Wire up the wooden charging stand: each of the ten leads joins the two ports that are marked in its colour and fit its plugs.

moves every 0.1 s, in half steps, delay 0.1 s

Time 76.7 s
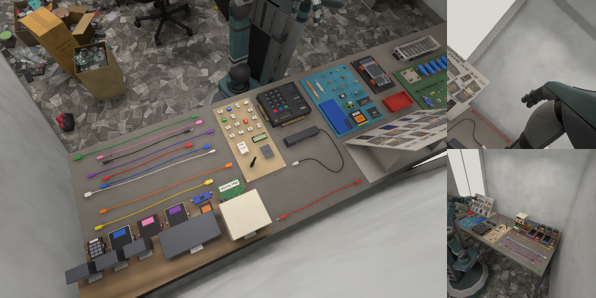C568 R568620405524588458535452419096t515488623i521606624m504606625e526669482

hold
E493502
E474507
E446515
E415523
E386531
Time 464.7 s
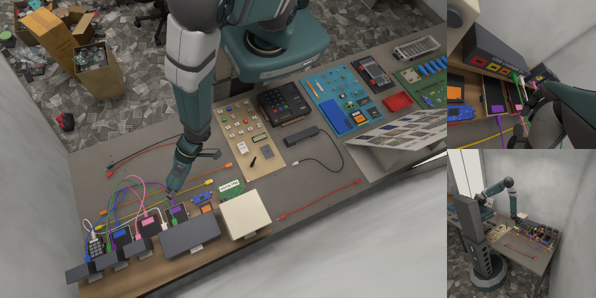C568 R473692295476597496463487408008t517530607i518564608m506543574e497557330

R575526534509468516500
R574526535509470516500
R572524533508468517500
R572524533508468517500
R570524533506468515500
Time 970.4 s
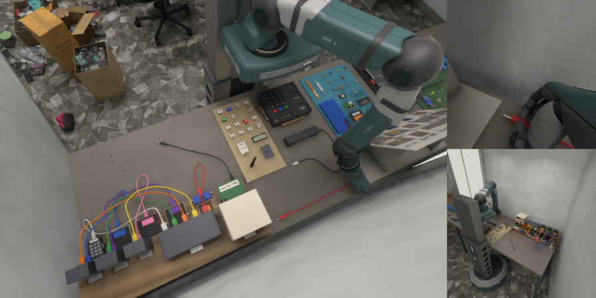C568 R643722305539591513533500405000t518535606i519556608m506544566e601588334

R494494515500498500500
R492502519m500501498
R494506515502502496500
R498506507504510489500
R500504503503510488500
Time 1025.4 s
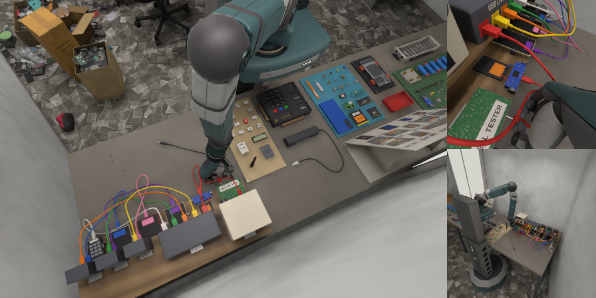C568 R505714305548586482413544477000t516536606i519556610m506545563e503569320

hold
R502500496
R502500493
R501500492
R503498490500500500500
R503498490
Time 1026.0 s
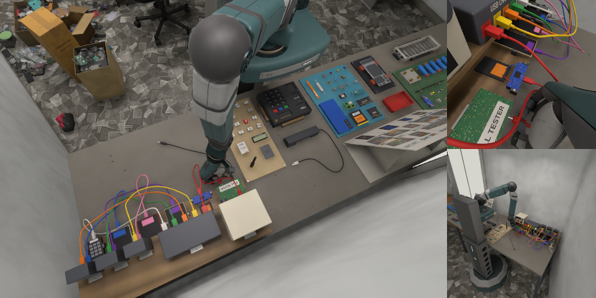C568 R505713304548586482413544477000t516536606i519556610m506545563e503569320

R503500490
hold
hold
R501500494500500500500
hold
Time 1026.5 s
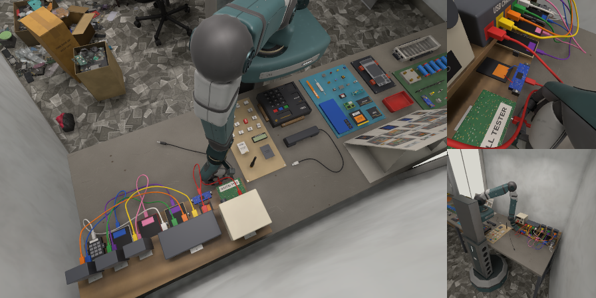C568 R506713303548586482413544478000t515536606i518556610m506545563e504568320

hold
R501500494
R504500492
R503500490
R503502490
hold
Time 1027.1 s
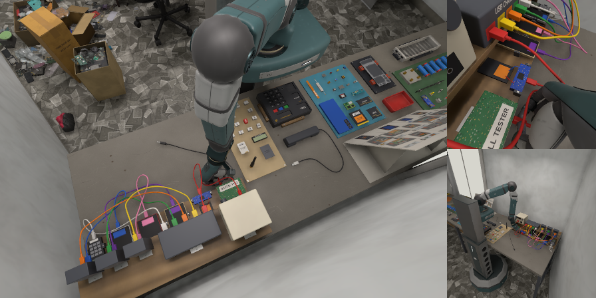C568 R506713302549585482413545478000t515536606i518556610m506545563e504569319

R502500493
R502500493500500500500
hold
R501500494498500501500t506522486
R502500499t504517491i504482486m500499502
R501500502t503505497i501495493m500498507
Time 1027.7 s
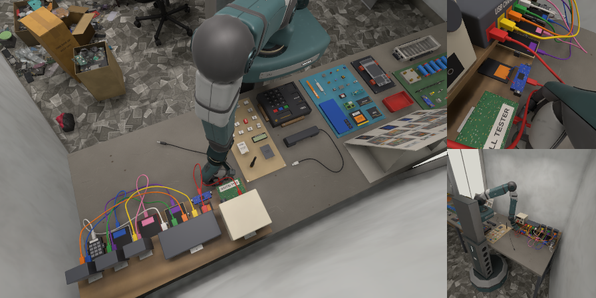C568 R506713302548585481413544478000t515536606i518556610m506545563e504569319

Rt502496501i499505497m500500508
R501496502t502494502i499507498
R498470507500502500500t502493503i499507499m500500505
R494444515t501496501m500499504
R489432518504494502500t500499499i500501500
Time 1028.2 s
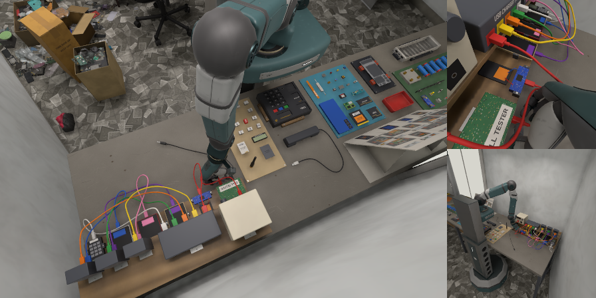C568 R506707303548585480413544479009t518530607i518564607m506544573e505562322

R482434519510482503500t500501499
R478454517514474505500i500499500
R477476512515468504500i500499500
R479488508515466504500
R478494507515464504500
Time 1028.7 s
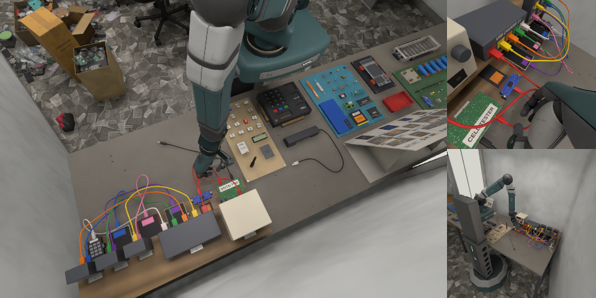C568 R500697308547588502418544463007t518531607i518563608m506543574e504550331

R478496507514464502500i500499500
R478498507511466502500
R478498507511466502500
R479498508513464500500
R478498507512464499500i500501501
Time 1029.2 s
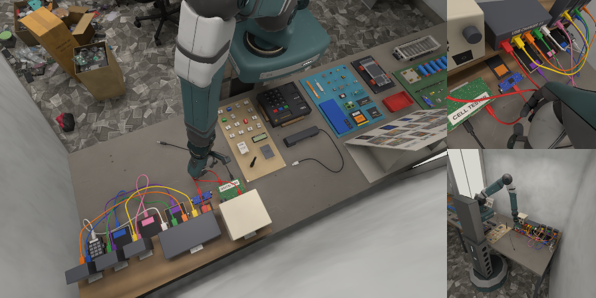C568 R494696311540587528434549443006t518531606i518561607m506543574e501550333

R478500507512466499500
R478500507510466497500
R478498507510464497500
R479498506509464496500i499502500
R479500506508466497500
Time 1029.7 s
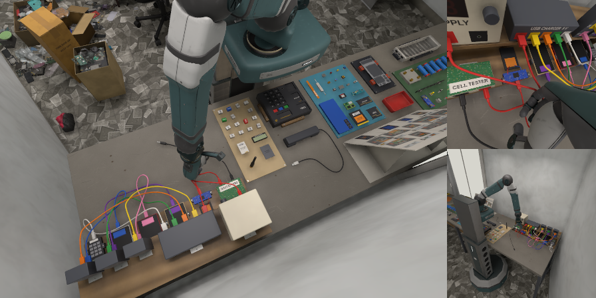C568 R489695314529582549457557430006t518531606i518562608m506543574e498552334

R478500507508466497500
R478498507508466494500
R478498507508466494500
R480500507507464492500
R483500508507464492500i500499500
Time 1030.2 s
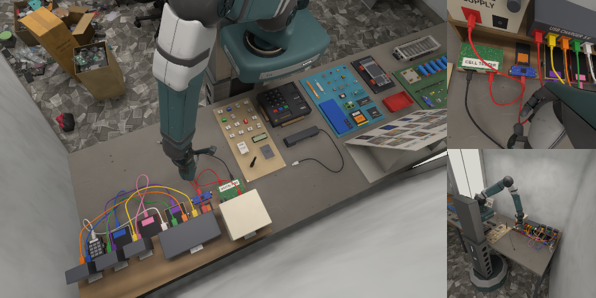C568 R482695317514577562486563424007t518531606i518564608m506543574e495554334

R483500508507466492500
R482500509506466491500
R482500509506464491500
R482500506506464491500
R482500506504464489500
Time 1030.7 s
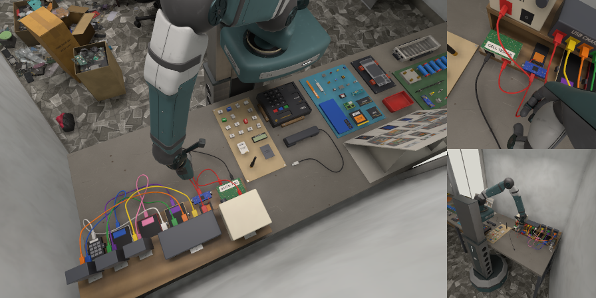C568 R477695319498573568516567428007t518531607i518563608m506543574e493557333

R483500508504464489500
R483498508502466489500
R483498508502466489500
R482498506503466488500
R482500506502466486500
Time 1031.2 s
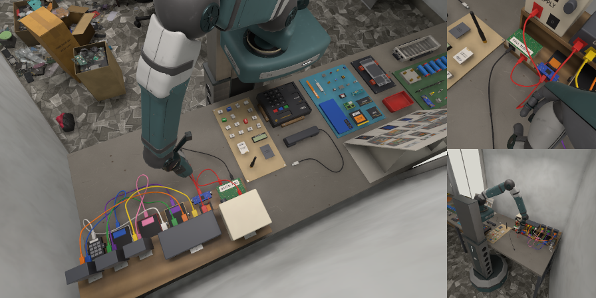C568 R471695321484573567546565440007t518531607i518563608m506543574e490560333

R480500507500464487500
R482500509499466486500
R483498508501466484500
R483498508501466484500
R483500508498466484500
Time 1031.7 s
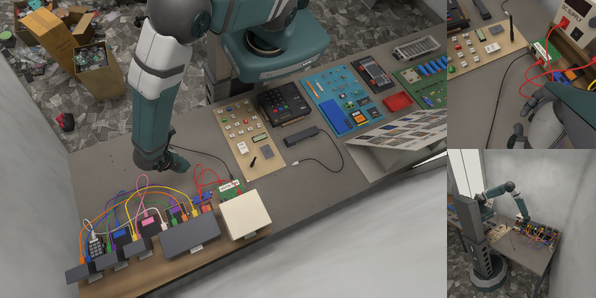C568 R465694323473576560572557460007t518531607i518563608m506543574e487563334

R483500508498466484500
R482498506498468484500
R483498508497468482500
R483500508497468482500
R482500509496468481500
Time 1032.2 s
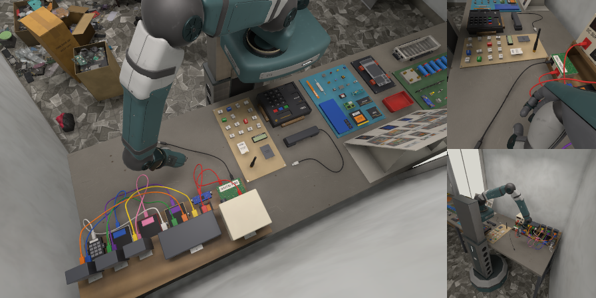C568 R460695325469582548589543484007t518531607i518563608m506543574e483566336

R480498507496468481500
R483498508496470481500
R483498508494470479500
R480498507493470480500
R480498507492470479500
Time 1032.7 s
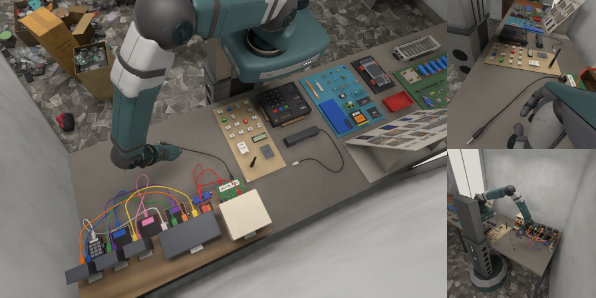C568 R455694327473590534596525509007t518531607i518563608m506543574e479569338

R482500509492472479500
R482500509492472479500
R480498507489472478500
R480498507489472478500
R482498509488474477500
